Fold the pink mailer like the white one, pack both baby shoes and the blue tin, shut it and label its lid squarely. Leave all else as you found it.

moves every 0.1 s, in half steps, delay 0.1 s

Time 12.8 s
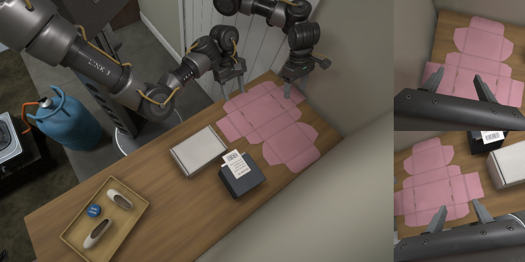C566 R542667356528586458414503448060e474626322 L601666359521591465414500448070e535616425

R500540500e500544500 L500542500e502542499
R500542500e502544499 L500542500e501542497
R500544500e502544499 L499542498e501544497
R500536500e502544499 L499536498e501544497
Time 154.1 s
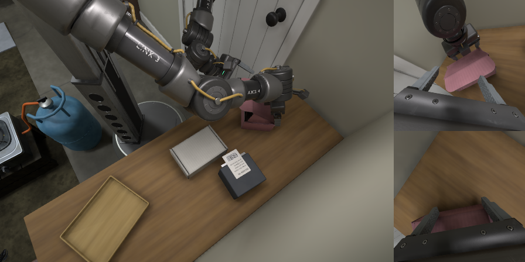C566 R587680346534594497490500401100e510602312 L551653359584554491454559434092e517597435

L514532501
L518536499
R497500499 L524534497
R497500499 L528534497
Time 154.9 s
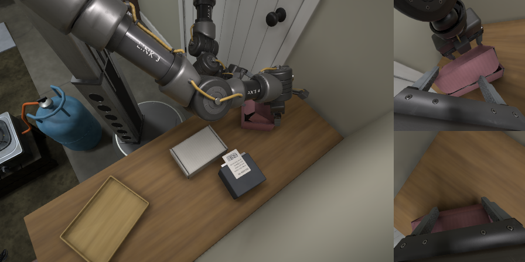C566 R587680346534594496489500401100e510602312 L559664359583555491454559433092e512602434

hold
hold
hold
L515508498501500506500
L528518497502500511500
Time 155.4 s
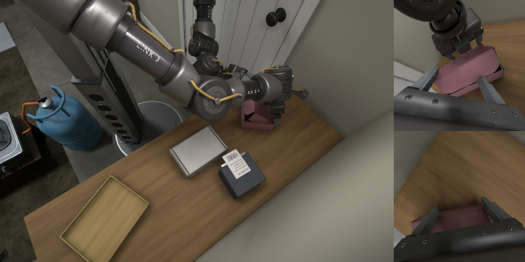C566 R587680346534594496489500401100e510602312 L559664358583556491454559434092e511602434

L523520503492494510500
L504514507481486507500
L495510510474480504500
L492508510473480502500
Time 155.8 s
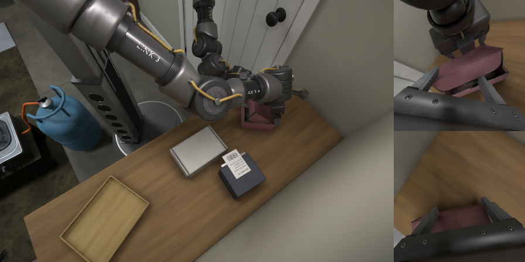C566 R587680346534594496489500401100e510602312 L562667359580560491456549425092e509605435

L490508511475482501500
L491508508478484502500
L491510508480484502500
L491508508482484501500
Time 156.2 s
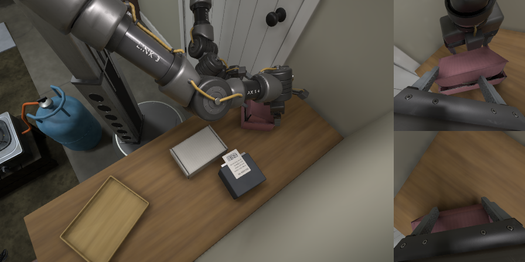C566 R587680346534594496489500401100e510602312 L560669361580559491464535414092e507608436

L494504506488490500500
hold
hold
hold
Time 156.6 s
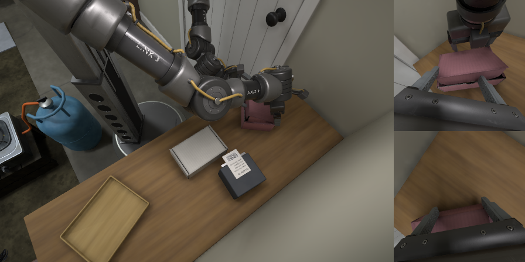C566 R587680346534594496490500401100e510602312 L559669361580559491468531411092e506609436

hold
R515468498 L478478490487490506468
R529438494501498497484 L458458481477480512460
R529418490503488489500 L473456474473476517460
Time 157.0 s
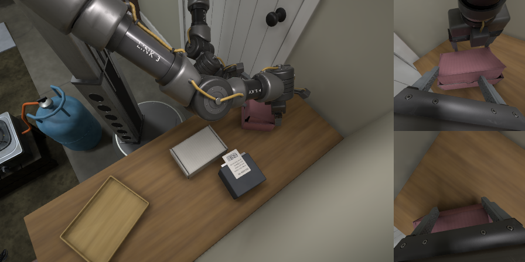C566 R590674346535594497490500400098e511600312 L555666360579561491472523407091e506609436

R509428483503478482470 L509474480475476517460
R496432479503472475500 L535490484475476517460
R494434478505470474482e464494410 L540500485478478518460
R493436481505470474500 L528526488484486512468
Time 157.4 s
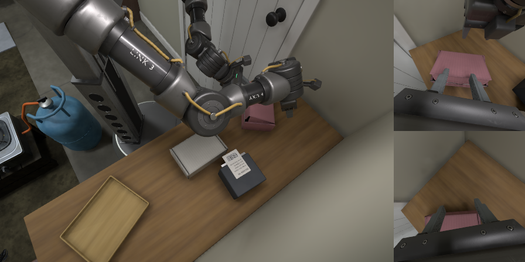C566 R590660342548587506507503400054e506599297 L559662356572569493486504401034e502611433

R493436485503470475500 L513548494492494507500e482506483
R495458491501480483500 L503544501e498498492
L501518502500500500500e513490502
R500496500502498499488 L500506500e515490505
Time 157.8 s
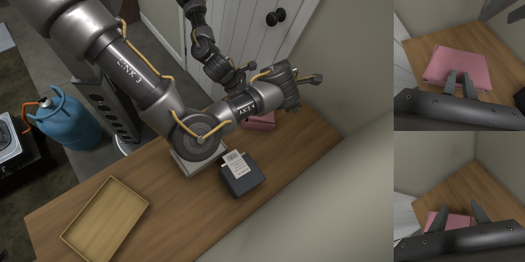C566 R589651340557581515521502402052e501597287 L561669355570571493489500401016e500611431

R499482494502492492500 L501518502e506496499
R495466489503484486500 L498532501e495502491
R495470491502486487500 L497528499500500500500e496500493
R497484495 L496512498e506494499
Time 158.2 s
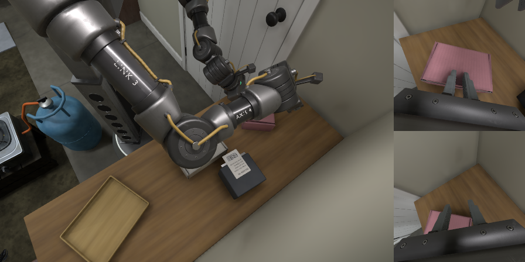C566 R589647338561577520529502404040e498596281 L561674356570571493489500401016e501610430

R500494500501498497489 L500502500e515490502
R501484497501492495500 L500512504e507494500
R499470494503486489493 L500520504
R494462490502484485500 L497516499
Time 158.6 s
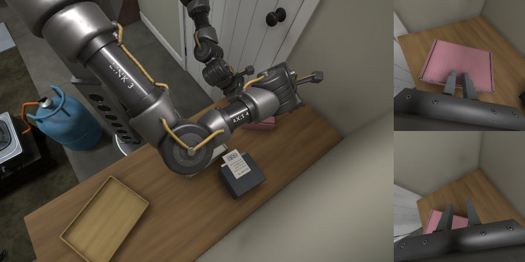C566 R589644338563574524534502406022e496595278 L561676356570571492489500401016e502609429

R493466488502486487500
R496480493502490492500
hold
R503500501
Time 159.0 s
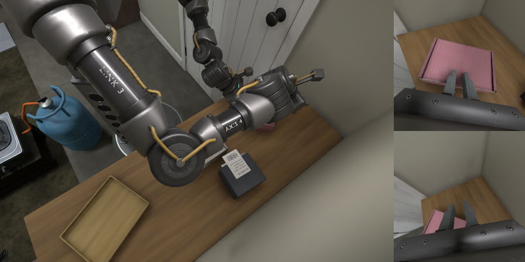C566 R587639336566570529540500409022e494594274 L560676356571570493489500401016e502609429

hold
hold
L494462506500500496500
L487424510498500492500
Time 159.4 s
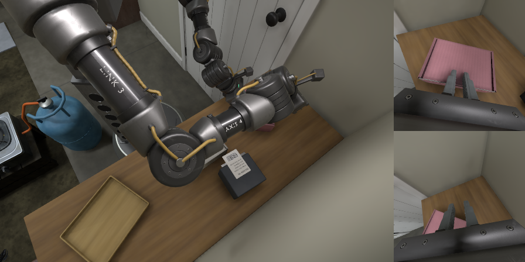C566 R588639336566570529540500409022e494594274 L560674356571570493489500401016e502609430

L488418512486498492500
L493446511475494497500
L498466513466492502500
L501472509463492504500
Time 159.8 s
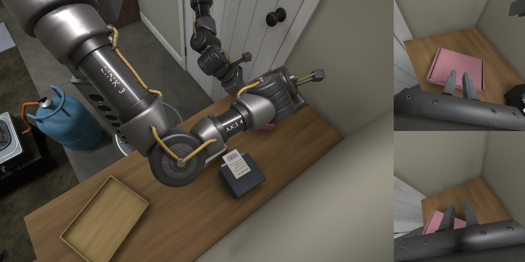C566 R588639336565570529540500409022e494594274 L558662358573566485492486401016e507609441

L501478509462492502500
L503478510462492502504e502508546
L503478512462492502500
L503476512462492502500
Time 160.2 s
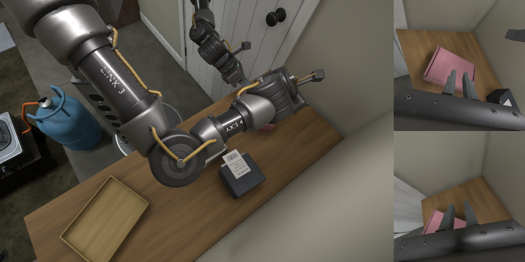C566 R588639336565570529540500409022e494594274 L559657360573562472498461408020e507611450

L502478511462492502500
L502478511462492502500
L502478511462492502500
L502478511462492502500e486512534
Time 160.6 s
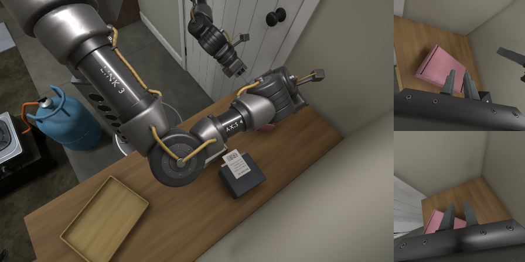C566 R588639336565570529540500409022e494594274 L559653362574555461504438422020e504614458

L502476511462492502500e486510532
L503476512463492504506e485512530
L502476511461492505500e480514529
L503476512462492502500e481514526
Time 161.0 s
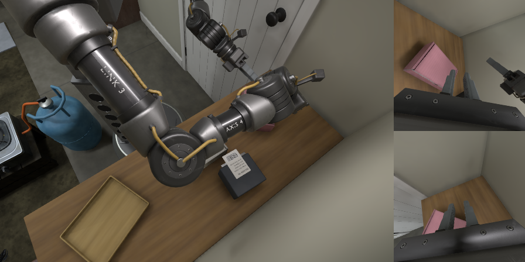C566 R588639336565570529540500409022e494594274 L559648364575545452510420441026e501617464

L503474512462492502500e478512522
L503476512462492502500e477514521
L503474512462492502500e478512518
L501476513462492502500e477512516
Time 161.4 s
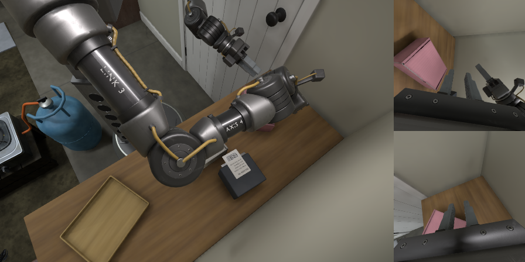C566 R588639336565570529540500409022e494594274 L560643366577533446514408464026e497619468

L504474514462490502500e478512513
L503478512464492503500
L501486509478496502500
L500494504491498501500
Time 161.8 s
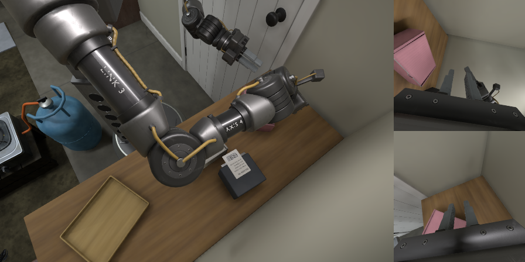C566 R588639336565570529540500409022e494594274 L560639369580521443517402487026e493621471

hold
hold
hold
B500500496
B500500484
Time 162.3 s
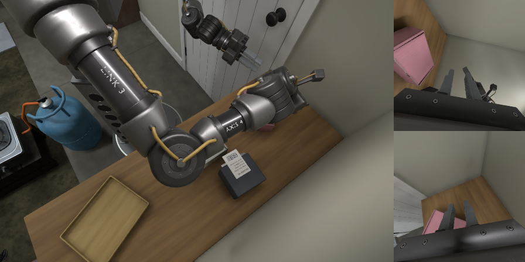C566 R588639336565570529540500409022e493594274 L561639369580521444517402488026e493621470

B500500467
R498500497 L498500497 B500500450
L499500494 B500500438
R496500493 B500500431
